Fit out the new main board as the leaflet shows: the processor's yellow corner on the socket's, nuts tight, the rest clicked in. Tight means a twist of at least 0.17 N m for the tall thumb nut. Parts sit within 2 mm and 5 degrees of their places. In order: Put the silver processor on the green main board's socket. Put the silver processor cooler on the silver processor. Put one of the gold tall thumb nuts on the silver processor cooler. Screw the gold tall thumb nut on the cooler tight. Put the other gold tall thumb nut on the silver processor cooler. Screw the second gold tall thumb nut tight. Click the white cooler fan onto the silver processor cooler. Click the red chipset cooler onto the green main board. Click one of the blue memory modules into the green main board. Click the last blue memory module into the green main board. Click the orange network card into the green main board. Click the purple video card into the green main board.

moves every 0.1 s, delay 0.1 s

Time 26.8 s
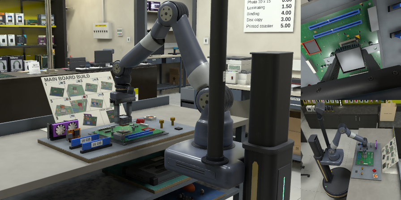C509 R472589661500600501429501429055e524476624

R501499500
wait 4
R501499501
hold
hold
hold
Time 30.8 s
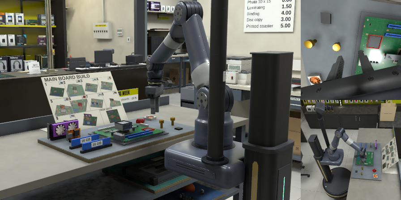C509 R509587694500600500466500406038e540476637

R512511510500495500500
R504506504
R501502500
hold
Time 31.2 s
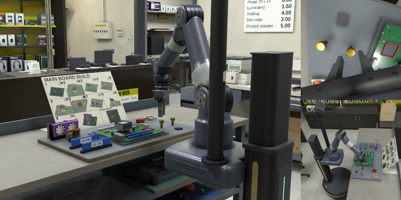C509 R515592699499600500474500403038e541478642

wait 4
R500499499
hold
hold
hold
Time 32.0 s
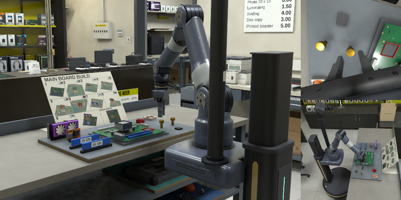C509 R515592699500600500474500404038e541478642

R501504500
R501508500
R501513500
R501516500
R501515500
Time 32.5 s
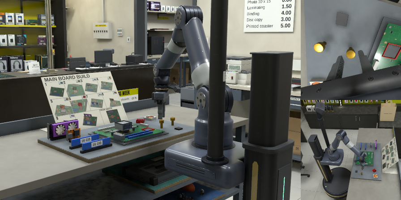C509 R515595699500600500474500404038e541479643

R501510500
R501505499
hold
hold
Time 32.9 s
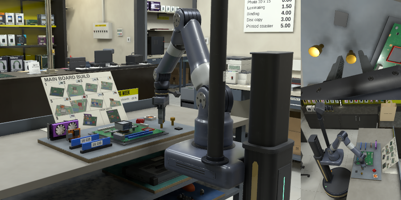C509 R515600699500600500474500404038e539481646

R500499500500500499481
hold
hold
hold
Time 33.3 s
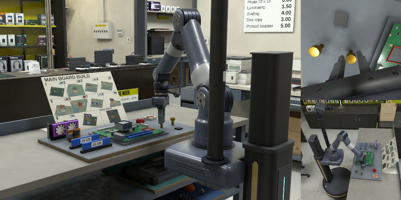C509 R515600699501600500474500404026e539481646

hold
hold
R501500499501500501494
hold
R500500499500500500500
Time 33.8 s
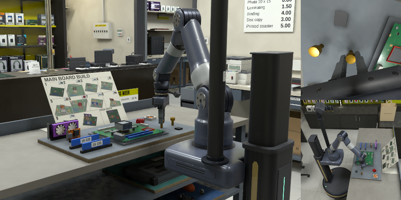C509 R515600699500600501474501404023e539481646

hold
hold
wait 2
R500493500
R500485500
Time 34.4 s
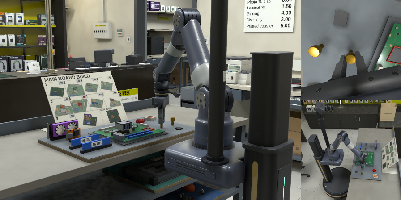C509 R515600699500600501474501404023e539481646

R501472500
R499463498500497500500
R491462491500482500500
R481469482500466500500
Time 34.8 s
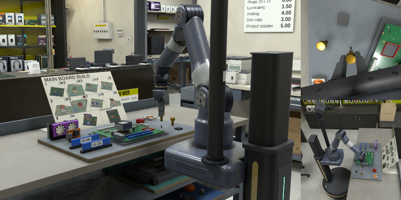C509 R515589699500600501476501403023e542477640

R472478475500458500500
R467488470500455500500
R466493469500455500500
R466494468500455500500
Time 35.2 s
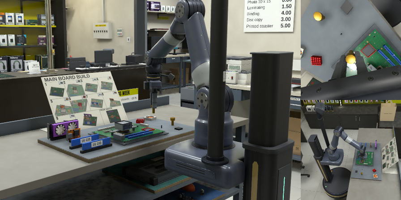C509 R503579689500600501534501406023e540473630

R465495468499455500500
R465495469499455501500
R465495469500454501500
R466495468500454500500
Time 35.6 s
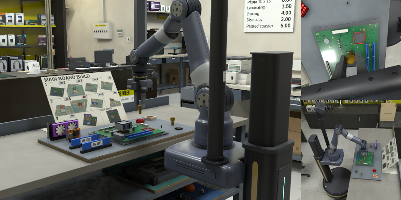C509 R488577675500600501586500449023e536472624

R466495468500454500500
R466496469499455500500
R466500469499456500500
R468506470499456500500
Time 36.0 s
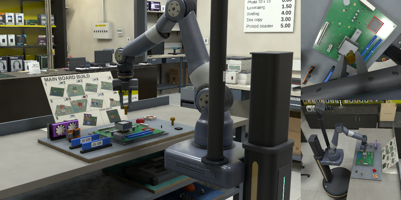C509 R473575661500600501599499516023e530472619

R475516477500460501500
R484524485500466501500
R493523493500480500500
R499517498
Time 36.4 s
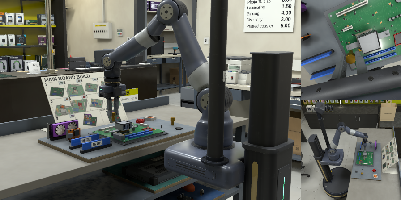C509 R461582651500600501572499569023e522475618

R501508500
hold
hold
hold
hold
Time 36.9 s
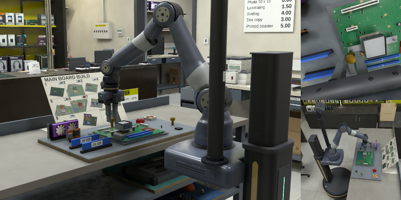C509 R460587650500600501568499573023e519477619

R502499500
R503499501
R502499501
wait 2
R501500500
R501502500499500501500
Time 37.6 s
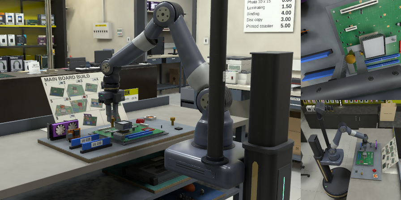C509 R461587650501600501568499573023e520477619

R501504500
R501505500
R501505500
R501505500
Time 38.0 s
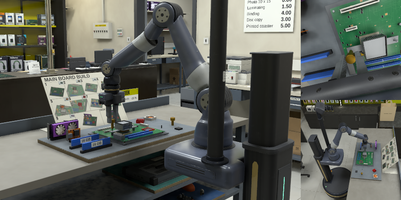C509 R461588650500600500568500573023e519478620

R501505500
R501505500
R501504500
R501499500
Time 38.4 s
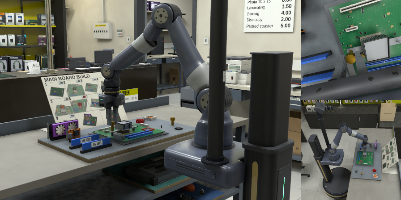C509 R460591650500600500568500573023e518478620

hold
hold
hold
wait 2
R501499500500523500500
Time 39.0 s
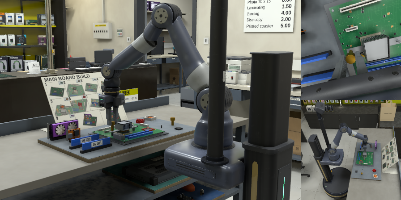C509 R460591650500600500568500573023e518478620

R501499500500546500500
R501499500500554500500
R501499500500554499500
R501499500500555499500
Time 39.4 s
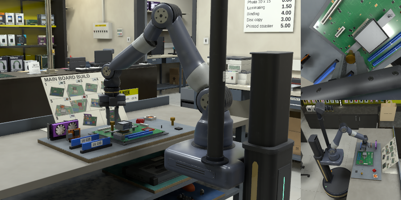C509 R460591650499600500598501517023e518478620

R501499500500555499500
R501499500500555499500
R501499500500554499500
R502499500500555499500
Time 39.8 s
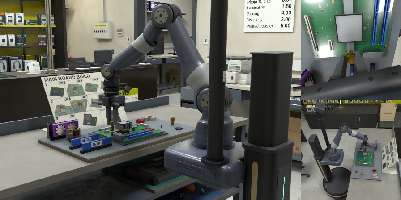C509 R460591650500600500579500439023e518478620

R502499500500555499500
R502499500500555499500
R502499500500555500500
R502499500500555500500
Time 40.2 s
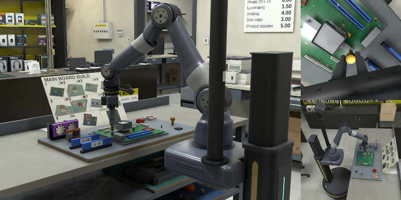C509 R460591650500600501509501400023e518478620

R502499500500553499500
R502499500500540500500
R502499500500526500500
R501499500500519500500
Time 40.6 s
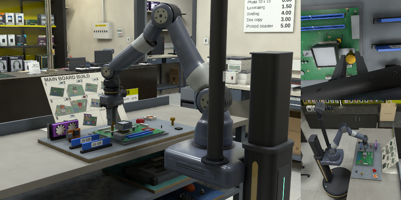C509 R460591650500600501441500419023e518478620

R502499500500518500500
R501499500500518500500
R501499500500520500500
R502499500500533500500
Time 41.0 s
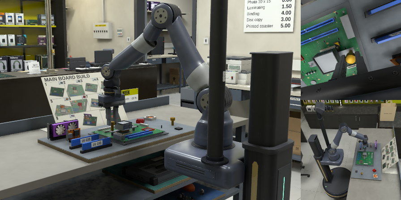C509 R460591650500600501423500436023e518478620

R502499500500547500500
R501499500500553500500
R501499500500554500500
R501499500500555500500
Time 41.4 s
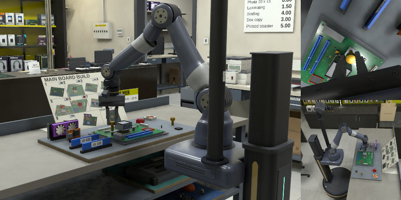C509 R460591650500600501400500501023e518478620

R501499500500552500500
R501499500500539500500
R501499500500526500500
R501499500500520500500
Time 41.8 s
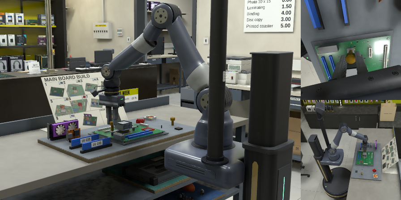C509 R460591650500600500422500563023e518478620

R501499500500518500500
R501499500500518500500
R501499500500521500500
R501499500500533500500
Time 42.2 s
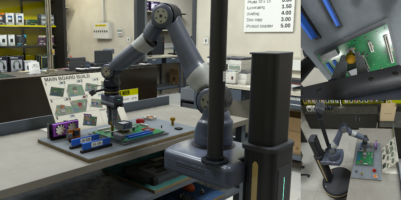C509 R460591650500600500443500582023e518478620

R501499500500547500500
R501499500500553500500
R501499500500551500500
R501498500500531500500
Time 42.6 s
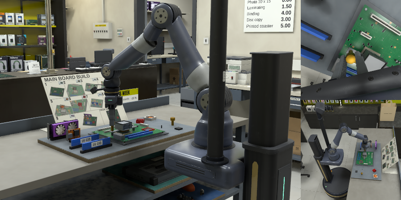C509 R461591650500600500518500598023e518478620

R501498500500511500500
hold
hold
R501499500500478500510
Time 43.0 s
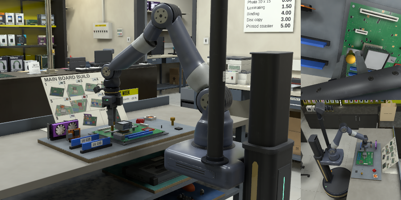C509 R461591650500600500528500596023e518478620

R501499500500456500508
R501499500500449500500
R501499500500449500500
R501499500500449500500
